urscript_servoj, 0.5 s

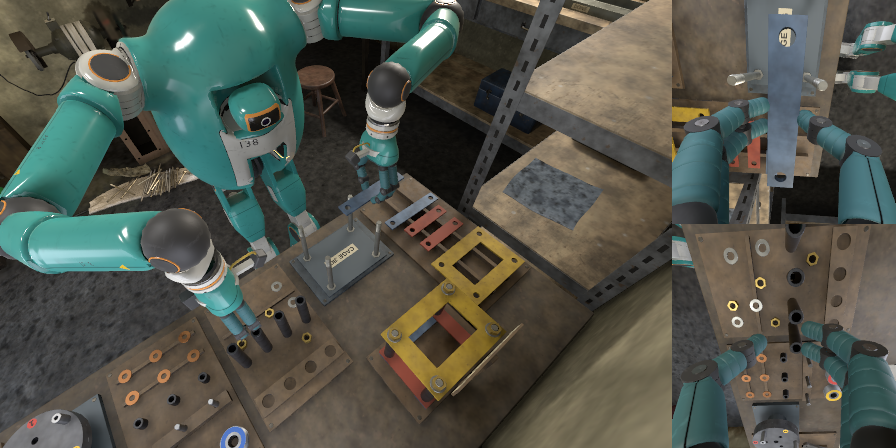R joints 72 60 -44 91 84 -103 43, 506 -270 169, 0 3 -100, 100 -1 0, 33, tips 0 -26 145, 12 25 146, -12 25 147. L joints 89 55 -66 108 -87 84 -108, 441 96 168, 4 -14 -99, -100 1 -4, 25, tips 0 21 145, 12 -21 146, -12 -21 146. Torso joints 475. Base. Camera 794 -251 705, -49 34 -80, 62 79 -5
servoj([1.2549, 1.0553, -0.7710, 1.5964, 1.4596, -1.7947, 0.7588]) # right
rq_move(188) # right
set_thumb([0.000, -0.026, 0.145]) # right
set_index([0.012, 0.025, 0.146]) # right
set_middle([-0.012, 0.025, 0.147]) # right
servoj([1.5471, 0.9567, -1.1577, 1.8901, -1.5271, 1.4709, -1.8884]) # left
rq_move(205) # left
set_thumb([0.000, 0.021, 0.145]) # left
set_index([0.012, -0.021, 0.146]) # left
set_middle([-0.012, -0.021, 0.146]) # left
set_torso([0.475])
set_base([0.000, 0.000, 0.0000])

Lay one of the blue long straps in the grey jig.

servoj([1.2717, 1.0540, -0.7945, 1.5881, 1.4487, -1.7991, 0.7584]) # right
rq_move(187) # right
set_middle([-0.012, 0.025, 0.146]) # right
servoj([1.6344, 0.6721, -1.1952, 1.6435, -1.5705, 1.4784, -1.8422]) # left
rq_move(235) # left
set_thumb([0.000, 0.004, 0.138]) # left
set_index([0.012, -0.009, 0.142]) # left
set_middle([-0.012, -0.007, 0.141]) # left
set_base([0.000, 0.000, 0.0001])
